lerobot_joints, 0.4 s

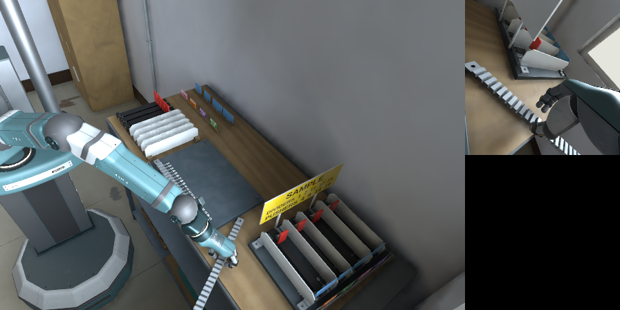R joints -30 61 57 26 -1, 708 397 47, 0 -1 -100, 86 52 0, 30, tips 15 25 124, 24 69 125, 7 69 126. Torso joints 589. Base. Camera 1043 112 948, -53 46 -72, 59 80 7
{"j1.pos": -30.4, "j2.pos": 60.8, "j3.pos": 56.6, "j4.pos": 25.7, "j5.pos": -0.8, "grip.pos": 31, "thumb_x.pos": 14.8, "thumb_y.pos": 24.6, "thumb_z.pos": 124.1, "index_x.pos": 24.1, "index_y.pos": 69.4, "index_z.pos": 125.4, "middle_x.pos": 6.7, "middle_y.pos": 69.2, "middle_z.pos": 125.5, "t1.pos": 589.2, "forward.pos": 0.0, "left.pos": 0.0, "turn_left.pos": 0.0}

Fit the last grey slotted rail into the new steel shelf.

{"j1.pos": -30.5, "j2.pos": 62.8, "j3.pos": 56.8, "j4.pos": 23.5, "j5.pos": -0.7, "grip.pos": 31, "thumb_x.pos": 15.0, "thumb_y.pos": 24.9, "thumb_z.pos": 124.2, "index_x.pos": 24.1, "index_y.pos": 69.7, "index_z.pos": 125.4, "middle_x.pos": 6.6, "middle_y.pos": 68.6, "middle_z.pos": 124.8, "t1.pos": 589.3, "forward.pos": 0.0, "left.pos": 0.0, "turn_left.pos": 0.0}
